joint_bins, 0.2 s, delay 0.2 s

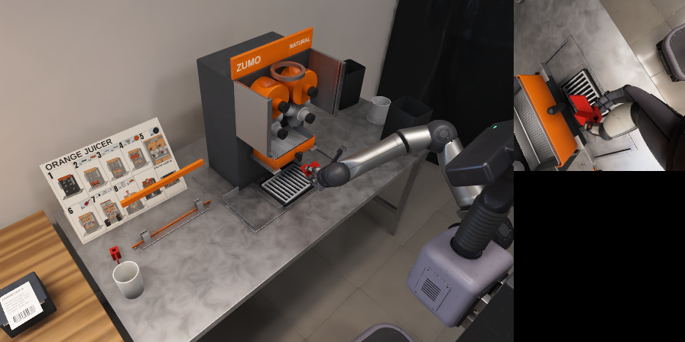R joints 129 9 59 99 83 68 72, 564 39 912, 97 9 -25, -20 -37 -91, 21, tips 13 21 104, 20 55 105, 5 55 105, -9 36 47. Torso joints 606. Base. Camera -126 694 1775, 62 -40 -68, -54 -84 0

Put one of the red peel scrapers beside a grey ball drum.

122 132 140 135 113 130 123 20 128 128 128 128 128 128 128 128 128 128 128 128 129 128 128 128
